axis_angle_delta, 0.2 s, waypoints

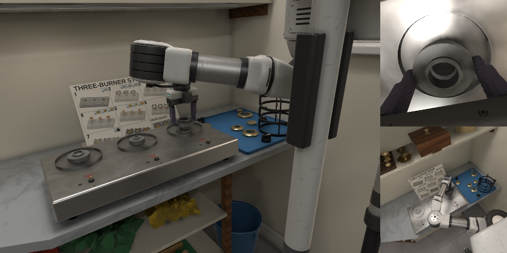R 705 96 942, 0 1 -100, 6 -100 -1, 77. Base. Camera -146 518 1269, 83 -44 -35, -48 -87 -6

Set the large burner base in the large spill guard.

position: 0.0 0.0 0.1; rotation: -0.77 0.62 0.18 0.2; gripper: 6.7
base: 0.0 0.0 0.0
